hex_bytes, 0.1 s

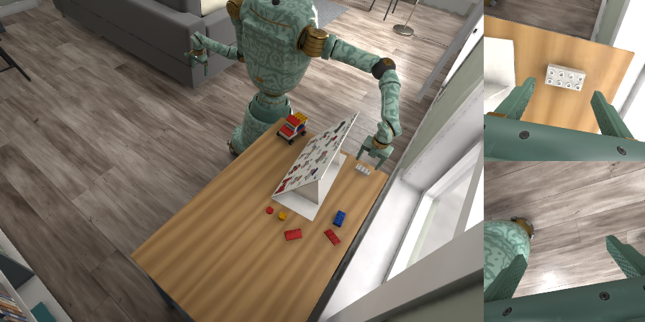R -219 1060 1624, -1 100 0, -76 0 66, 110. L 614 930 776, 1 100 1, 78 0 -63, 78. Base. Camera 1741, 4 78 63, 100 -6 0

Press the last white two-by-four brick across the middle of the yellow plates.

8008008008008008000008038008108008008004AF800800800
